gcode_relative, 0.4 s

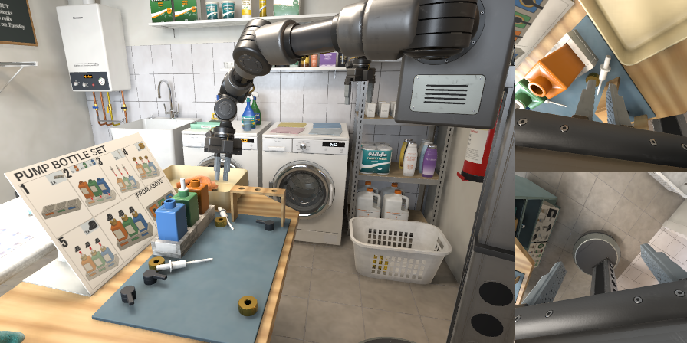R 370 -352 330, 0 0 -100, -42 -91 0, 110. L 613 199 132, -9 29 -95, -50 -84 -20, 17. Base. Camera -2 883 453, 54 -78 -32, -82 -57 -1

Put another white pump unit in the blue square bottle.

T2 G91 G1 X0.0 Y-0.5 Z-49.1 A0.3 B0.1 C0.1 S17.4
